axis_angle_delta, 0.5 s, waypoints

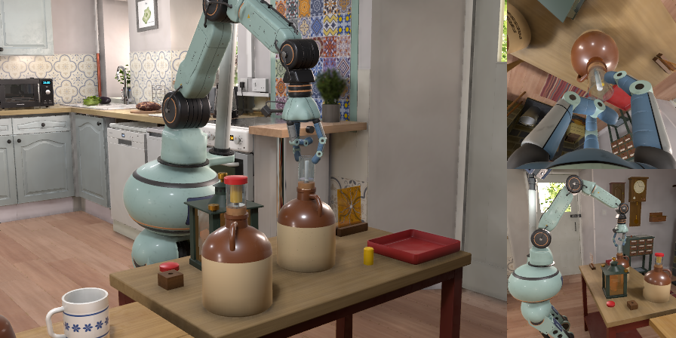R 513 -65 281, 1 4 -100, 5 100 4, 44, tips 0 28 102, 27 15 149, -27 15 150. Base. Camera 1492 -1214 498, -70 70 -16, 71 71 -1

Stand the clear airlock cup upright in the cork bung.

position: 0.0 0.0 -0.3; gripper: 4.2; thumb: 0.0 0.0 0.0; index: 0.0 0.0 0.0; middle: 0.0 0.0 0.0
base: 0.0 0.0 0.0
